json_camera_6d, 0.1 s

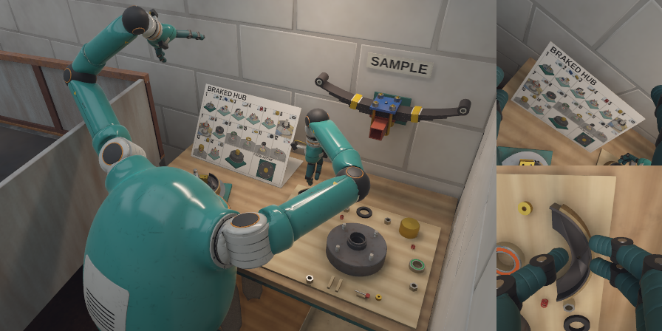R 221 44 1444, 2 80 60, 42 -55 72, 18, tips 0 -18 146, 12 17 146, -12 17 146. L -216 -381 1340, 37 4 93, 88 -33 -34, 126, tips 0 75 145, 12 -74 147, -12 -74 147. Base. Camera 1010, -4 -79 -61
{"right": {"position": [0.221, 0.044, 1.444], "rotation": [-0.909, -0.232, 0.347, 0.417, -0.552, 0.722], "gripper": 0.018, "thumb": [0.000, -0.018, 0.146], "index": [0.012, 0.017, 0.146], "middle": [-0.012, 0.017, 0.146]}, "left": {"position": [-0.216, -0.381, 1.340], "rotation": [-0.292, -0.944, 0.157, 0.883, -0.329, -0.335], "gripper": 0.126, "thumb": [0.000, 0.075, 0.145], "index": [0.012, -0.074, 0.147], "middle": [-0.012, -0.074, 0.147]}, "base": [0.000, 0.000, 0.000]}

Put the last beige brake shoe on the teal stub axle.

{"right": {"position": [0.250, 0.045, 1.445], "rotation": [-0.945, -0.168, 0.280, 0.324, -0.579, 0.748], "gripper": 0.018, "thumb": [0.000, -0.019, 0.146], "index": [0.012, 0.017, 0.146], "middle": [-0.012, 0.016, 0.146]}, "left": {"position": [-0.216, -0.381, 1.340], "rotation": [-0.292, -0.944, 0.157, 0.883, -0.329, -0.335], "gripper": 0.126, "thumb": [0.000, 0.075, 0.145], "index": [0.012, -0.074, 0.147], "middle": [-0.012, -0.074, 0.147]}, "base": [0.000, 0.000, 0.000]}
